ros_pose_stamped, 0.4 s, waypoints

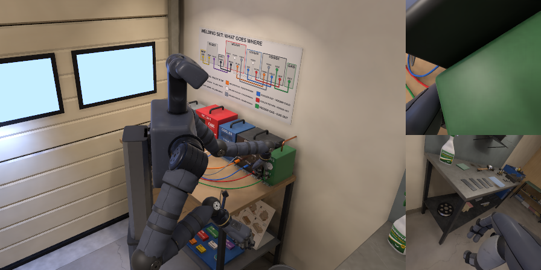R 288 -201 985, 16 10 -98, 86 -50 9, 23, tips 15 28 124, 24 66 126, 6 66 125, -10 41 66, -22 39 60. L 582 413 876, 30 -30 -91, 56 -72 42, 9, tips 12 -34 124, 21 -57 125, 3 -59 124, -11 -43 56, -22 -41 51. Base. Camera -27 -1143 1938, 13 89 -44, 99 -14 3
right_pose: {position: {x: 0.2882, y: -0.2007, z: 0.9845}, orientation: {x: -0.861, y: -0.499, z: -0.096, w: 0.005}}
right_gripper: {position: 0.0230}
right_thumb: {thumb_x: 0.0150, thumb_y: 0.0279, thumb_z: 0.1244}
right_index: {index_x: 0.0243, index_y: 0.0658, index_z: 0.1257}
right_middle: {middle_x: 0.0062, middle_y: 0.0659, middle_z: 0.1254}
right_ring: {ring_x: -0.0097, ring_y: 0.0407, ring_z: 0.0661}
right_little: {little_x: -0.0215, little_y: 0.0389, little_z: 0.0596}
left_pose: {position: {x: 0.5825, y: 0.4127, z: 0.8759}, orientation: {x: 0.922, y: 0.321, z: 0.093, w: 0.195}}
left_gripper: {position: 0.0086}
left_thumb: {thumb_x: 0.0119, thumb_y: -0.0341, thumb_z: 0.1241}
left_index: {index_x: 0.0212, index_y: -0.0570, index_z: 0.1252}
left_middle: {middle_x: 0.0026, middle_y: -0.0586, middle_z: 0.1245}
left_ring: {ring_x: -0.0105, ring_y: -0.0433, ring_z: 0.0557}
left_little: {little_x: -0.0219, little_y: -0.0415, little_z: 0.0509}
base: {forward: 0.0000, left: 0.0000, turn_left: 0.000}

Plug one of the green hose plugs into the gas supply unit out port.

right_pose: {position: {x: 0.2892, y: -0.2002, z: 0.9843}, orientation: {x: -0.861, y: -0.500, z: -0.095, w: 0.006}}
right_gripper: {position: 0.0231}
right_thumb: {thumb_x: 0.0151, thumb_y: 0.0279, thumb_z: 0.1244}
right_index: {index_x: 0.0243, index_y: 0.0654, index_z: 0.1257}
right_middle: {middle_x: 0.0066, middle_y: 0.0659, middle_z: 0.1254}
right_ring: {ring_x: -0.0097, ring_y: 0.0409, ring_z: 0.0655}
right_little: {little_x: -0.0213, little_y: 0.0389, little_z: 0.0597}
left_pose: {position: {x: 0.5964, y: 0.4173, z: 0.8784}, orientation: {x: 0.922, y: 0.321, z: 0.095, w: 0.195}}
left_gripper: {position: 0.0000}
left_thumb: {thumb_x: 0.0226, thumb_y: -0.0710, thumb_z: 0.1051}
left_index: {index_x: 0.0197, index_y: -0.0380, index_z: 0.1166}
left_middle: {middle_x: 0.0049, middle_y: -0.0414, middle_z: 0.1151}
left_ring: {ring_x: -0.0103, ring_y: -0.0428, ring_z: 0.0558}
left_little: {little_x: -0.0212, little_y: -0.0409, little_z: 0.0516}
